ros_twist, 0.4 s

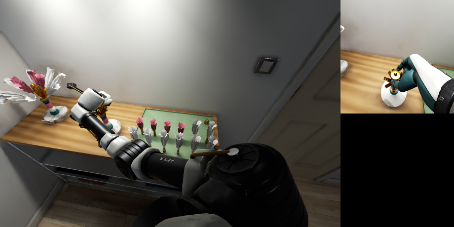R 725 -194 1028, 47 23 -85, 45 -89 0, 14, tips 16 27 124, 15 66 126, 7 45 63, -10 43 56, -22 42 51. Base. Head -46 46. Camera 50 -60 1551, 48 -50 -72, -72 -70 0

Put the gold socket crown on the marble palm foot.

twist: {linear: {x: -0.003, y: -0.002, z: -0.002}, angular: {x: 0.00, y: 0.00, z: 0.00}}
gripper: {position: 0.000}
thumb: {thumb_x: -0.002, thumb_y: -0.040, thumb_z: 0.013}
index: {index_x: -0.005, index_y: 0.043, index_z: 0.017}
middle: {middle_x: 0.000, middle_y: 0.000, middle_z: 0.000}
ring: {ring_x: 0.000, ring_y: 0.000, ring_z: 0.000}
little: {little_x: 0.000, little_y: 0.000, little_z: 0.000}
cmd_vel: {linear: {x: 0.000, y: 0.000}, angular: {z: 0.000}}
head: {pan: 0.00, tilt: 0.00}
